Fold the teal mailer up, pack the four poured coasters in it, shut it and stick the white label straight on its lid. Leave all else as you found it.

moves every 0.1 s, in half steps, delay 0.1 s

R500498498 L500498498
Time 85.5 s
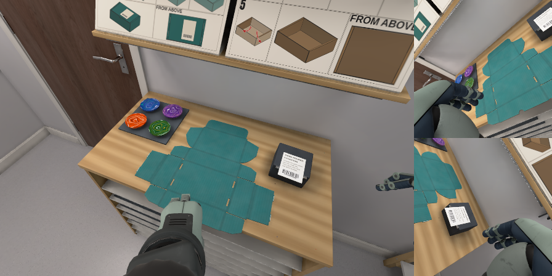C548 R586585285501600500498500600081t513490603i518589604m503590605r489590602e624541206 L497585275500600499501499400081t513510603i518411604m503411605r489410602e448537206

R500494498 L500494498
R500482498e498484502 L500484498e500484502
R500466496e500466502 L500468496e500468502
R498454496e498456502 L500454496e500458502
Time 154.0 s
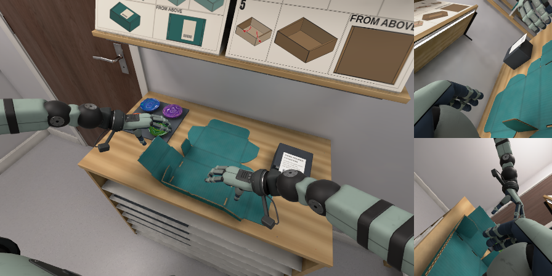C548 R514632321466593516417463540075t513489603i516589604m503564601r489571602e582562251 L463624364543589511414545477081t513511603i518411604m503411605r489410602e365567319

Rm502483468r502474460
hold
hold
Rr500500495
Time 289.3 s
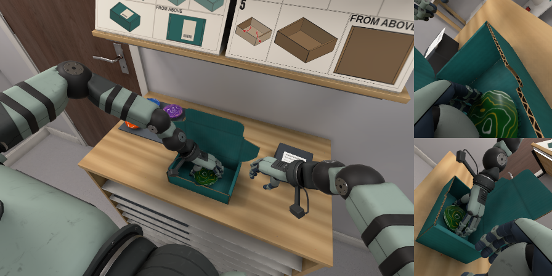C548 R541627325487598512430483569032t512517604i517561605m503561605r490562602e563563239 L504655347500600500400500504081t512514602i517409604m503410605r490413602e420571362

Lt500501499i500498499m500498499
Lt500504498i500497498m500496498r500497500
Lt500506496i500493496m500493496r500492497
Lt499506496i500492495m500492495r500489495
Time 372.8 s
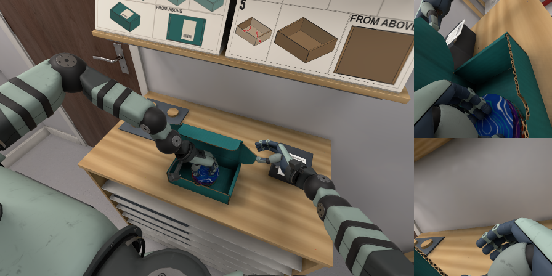C548 R541626349413534535537500593040t513515604i518567605m503567605r490568602e565576247 L502648344501600500402501482031t513482604i517440605m503438605r489435602e420567362

R463502488 Lt500502500m500499500
R460498500t500494501
R461494512t500494501
R461492524t500494501
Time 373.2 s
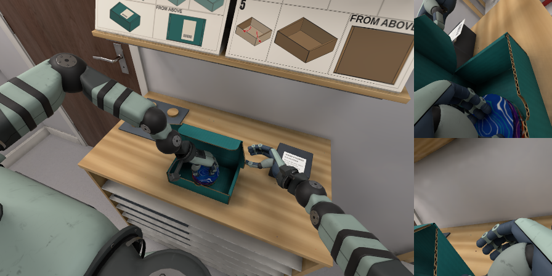C548 R534626347413534535537500593042t512513604i518567605m503567605r490568602e565576246 L502648344501600500402501482031t512483604i517440605m503438605r489435602e420567362

R466490532e501506524 Lt500501501
R472492533t501496500
R483496523t502498500
Rt502500500
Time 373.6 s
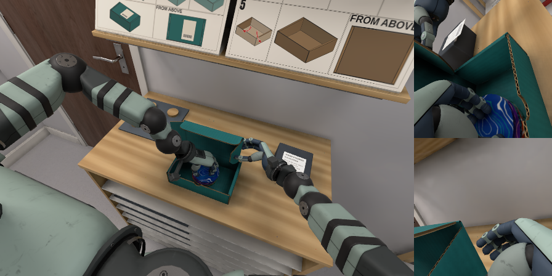C548 R528625353413534534536500593047t511508605i518567605m503567605r490568602e565577251 L502648344501600500402501482031t512483604i517440605m503437605r489435602e420566362

Rt502502500
Rt503503500
Rt502498500i500498500m500498500r500498500
R494500502t501498500i500495500m500495500r500495500
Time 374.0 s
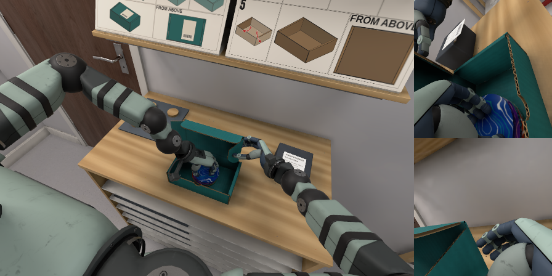C548 R528625354413534534537500593046t512509605i518567605m503567605r490568602e565577251 L502648344501600500402501482031t512482604i517440605m503437605r489435602e420566362

R492500502r500495500
R490500502i500495500m500495500r500495500
R490500504i500495500m500495500r500495500
R490500504i500495500m500495500r500495500
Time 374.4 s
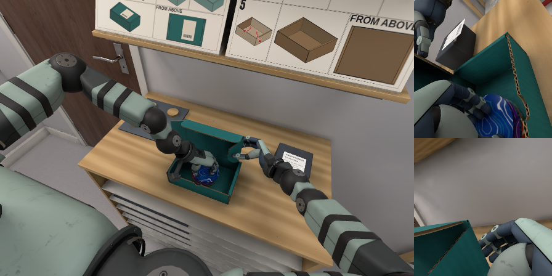C548 R527625354413534534537500593043t512506605i518562605m503562605r490562602e565577252 L502648344501600500402501482031t512482604i517440605m503437605r489435602e420566362

R490500504i500495500m500495500r500494500
R490502504i500495500m500495500r500494500
R492502504i500495500m500495500r500494500
R492500502i500495500m500495500r500494500
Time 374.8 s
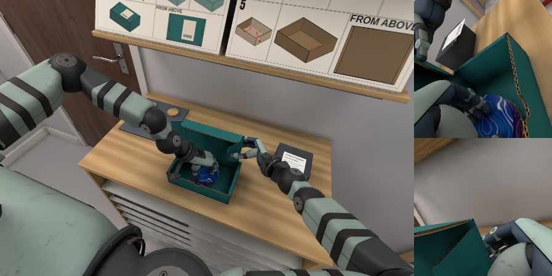C548 R525625355412534534536500593038t512506605i518556605m503556605r490555602e565578253 L502648344501600500402501482031t512482604i517440605m503437605r489435602e420566362

R492500502i500495500m500495500r500494500
R492500504i500495500m500495500r500494500
R492500504i500494500m500495500r500494500
R494500502i500494500m500495500r500494500
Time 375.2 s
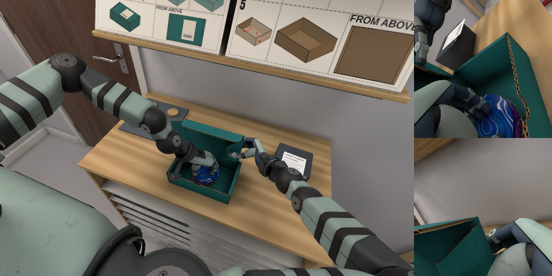C548 R524625355413534534537500593032t512506605i518550606m503550605r490548603e565578253 L502648344501600500402501482031t512482604i517440605m503437605r489435602e420566362

Ri500494500m500495500r500495500
Ri500494500m500495500r500499499
Rt501511500i500495498m500498499r500497499
Rt502529496i499488494m500495497r501496498
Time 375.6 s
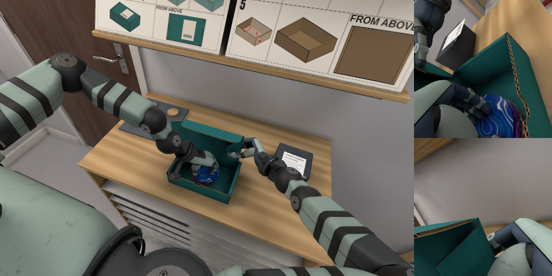C548 R524625356413534534537500593028t512505605i518544606m503545606r489545603e565578253 L502648344501600500402501482031t512482604i517440605m503437605r489435602e420566362

Rt504543488i498482489m501492494r501494497
Rt505541485i498481487m501491494r501494497
Rt504534483i498480485m501490495
Rt504532484i496475483m500486495
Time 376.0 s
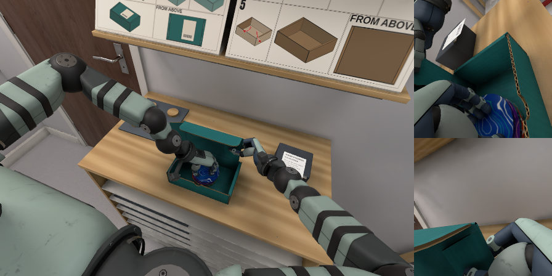C548 R524625356413534534537500593002t513525603i517539603m505540602r490541601e565578253 L502648344501600500402501482031t513482604i517440605m503437605r489435602e420566362

Rt503524490i498481490m499490497r500497499
Rt501509497i499493497m501497498r500499500
R500500496t500501500i500501500m501502499r500501500
Rt500500499i500502500m500503499
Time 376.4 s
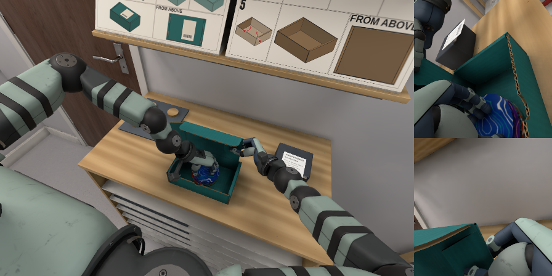C548 R524625356413534534537500593003t512523603i517538604m505539604r490541601e565578253 L502648344501600500402501482031t513482604i517440605m503437605r489435602e420566362

R502500494m500502499r500502500
R502498494t500500499i500501499m500501499
R504498494t500499500i500502499m501502499r500503499
R507498490t501495500i501511500m501510500r500508500
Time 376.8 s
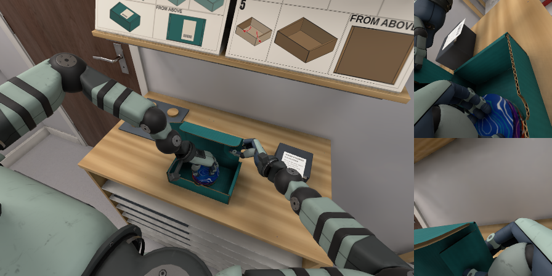C548 R524625355413534534537500593010t512521603i517542604m505543603r490544602e565578252 L502648344501600500402501482031t513482604i517440605m503437605r489435602e420566362

R513498485t501490501i501518500m500516501r500519500
R519498481t501486501i500524499m499520501r500523499
R527498481t501484500i500520499m498518501r501515500
R541496476t500489500i500510501m498510501r500508500
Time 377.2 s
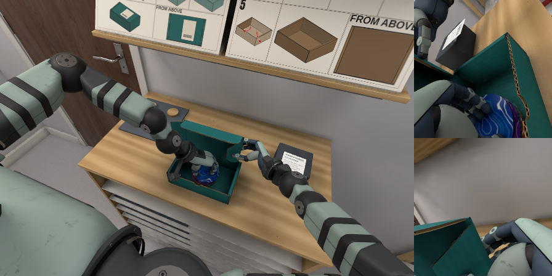C548 R528625351413534535537500593040t513509604i518562604m505561604r490564601e565577248 L502648344501600500402501482031t512482604i517440605m503437605r489435602e420566362

R555494469t500498500i500502501r500502501
R568488461t499504501m499500501
R570482459t500506501i500498501
R545484474t500505500r500499500
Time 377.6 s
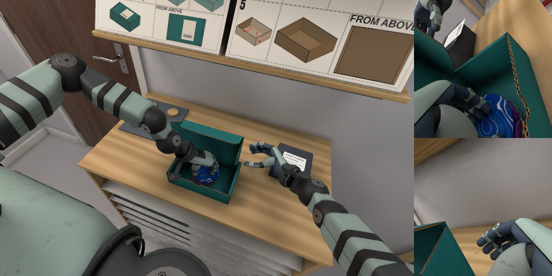C548 R541623344413534535537500593051t513505604i518568605m503568605r490568602e564575240 L502648344501600500402501482031t512482604i517440605m503437605r489435602e420566362

R516494491t500504500
Rt500503500
Rt500503500
Rt500501500i500498500m500498500r500498500 L492508498502500500500
